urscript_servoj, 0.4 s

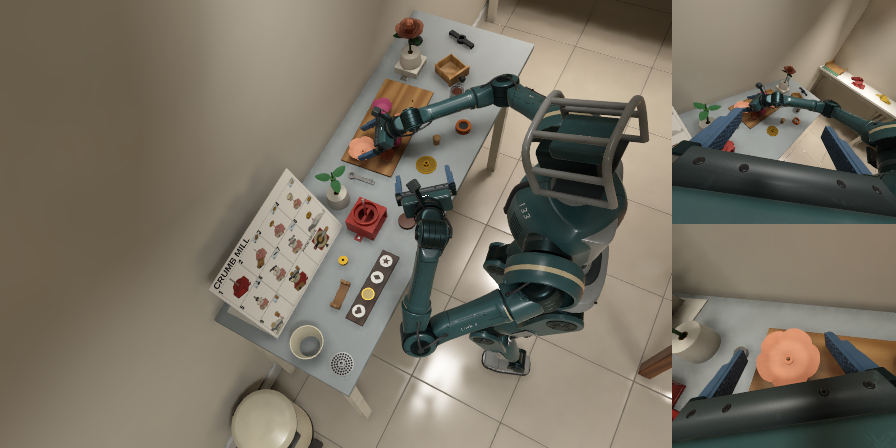R joints 51 45 -60 86 -142 42 33, 655 -252 68, 77 16 -62, 21 -98 1, 108. L joints 67 33 -21 127 -90 80 21, 374 45 439, 32 -87 -37, -92 -38 12, 110. Torso joints 425. Base. Camera 196 732 1635, 26 -38 -89, -94 -30 -15
servoj([0.8898, 0.7906, -1.0423, 1.4994, -2.4863, 0.7270, 0.5831]) # right
rq_move(4) # right
servoj([1.1744, 0.5691, -0.3613, 2.2183, -1.5692, 1.4003, 0.3685]) # left
rq_move(0) # left
set_torso([0.425])
set_base([0.000, 0.000, 0.0000])

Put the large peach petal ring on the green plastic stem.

servoj([0.8521, 0.7383, -1.0345, 1.4376, -2.5744, 0.7079, 0.6392]) # right
